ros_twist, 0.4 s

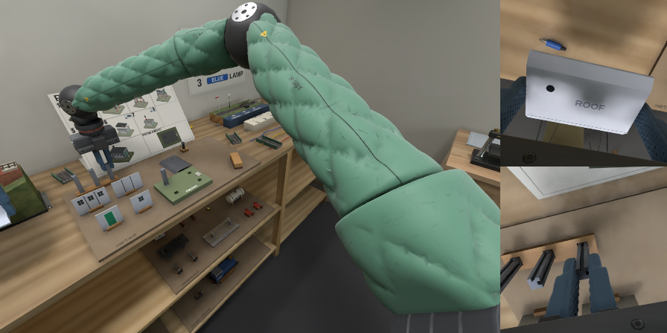R 885 70 74, 0 0 -100, 30 -95 0, 11. L 628 274 160, -16 -5 -99, 31 -95 0, 105. Camera 140 -39 481, 72 -41 -56, -49 -87 1

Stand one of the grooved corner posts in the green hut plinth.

right_twist: {linear: {x: -0.006, y: -0.009, z: 0.052}, angular: {x: 0.00, y: 0.01, z: 0.07}}
right_gripper: {position: 0.000}
left_twist: {linear: {x: 0.001, y: 0.000, z: -0.001}, angular: {x: 0.00, y: 0.00, z: 0.00}}
left_gripper: {position: 0.095}
